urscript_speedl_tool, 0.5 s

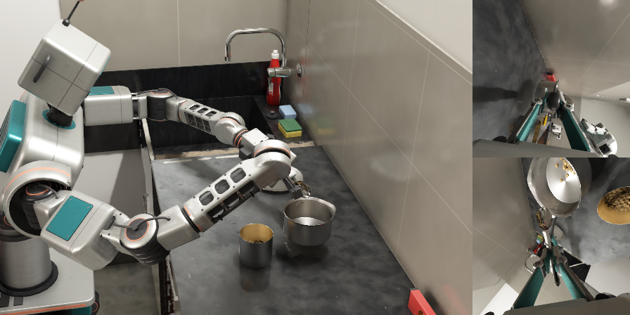R 126 918 1552, 12 57 81, -64 67 -37, 8. L 165 1020 1685, 65 22 -73, 7 -97 -23, 21. Camera 2001, 1 49 87, 100 -1 0

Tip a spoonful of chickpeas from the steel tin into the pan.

speedl(in_tool([-0.026, -0.005, 0.010, -0.44, 0.35, -0.38]), a=5) # right
rq_move(254) # right
speedl(in_tool([-0.051, -0.061, 0.107, 0.00, 0.00, 0.00]), a=5) # left
rq_move(255) # left
